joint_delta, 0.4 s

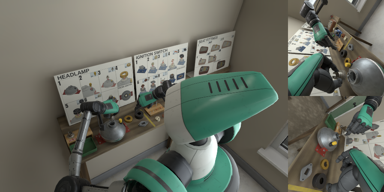R joints 56 82 -53 134 69 -49 -14, 447 -208 129, 38 -17 -91, 47 88 3, 44, tips 15 7 124, 15 87 125, 6 44 74, -10 40 66, -22 39 60. L joints 66 30 -52 98 86 -69 -62, 511 -26 158, 39 -22 -90, 32 94 -9, 8, tips 15 -30 124, 16 -61 125, 6 -45 63, -10 -42 57, -22 -42 51. Torso joints 254. Base. Camera -73 428 901, 49 -60 -63, -75 -66 5

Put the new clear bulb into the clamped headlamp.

Rm500500500r500500499l500500500 L469504490499486525482492t501482494i502517494m500500500r499499499l501501500 B500500500
